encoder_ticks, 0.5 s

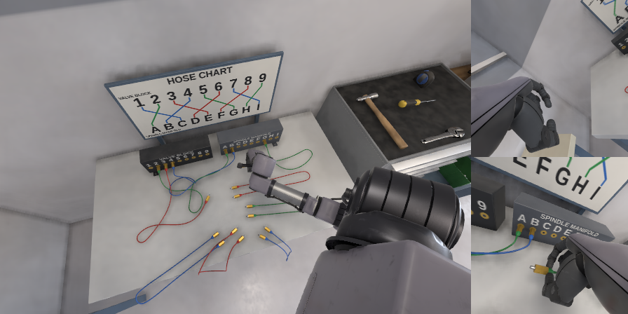R joints -20 17 101 -13 -62 79, 351 -424 61, 11 16 -98, 46 -88 -9, 0, tips 15 35 108, 22 55 110, 5 45 63, -12 43 56, -28 40 51. L joints -25 15 140 0 -50 0, 406 311 296, 48 16 -86, -87 21 -45, 12, tips 16 -28 108, 23 -66 109, 5 -43 74, -11 -40 66, -27 -38 59. Torso joints 601. Base. Head -58 62. Camera 194 -55 896, 25 -40 -88, -85 -52 0
1825,2241,3202,1903,1340,2945,0,15,35,108,22,55,110,5,45,63,-12,43,56,-28,40,51,1763,2222,3641,2049,1481,2050,12,16,-28,108,23,-66,109,5,-43,74,-11,-40,66,-27,-38,59,601,0,0,2048,1384,2754

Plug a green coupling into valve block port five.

1971,2127,3149,1891,1087,3256,0,17,49,101,21,42,101,5,45,63,-12,43,56,-28,40,51,1763,2224,3641,2050,1482,2051,12,16,-28,108,23,-66,109,5,-43,74,-11,-40,66,-27,-38,59,601,0,0,2048,1385,2754
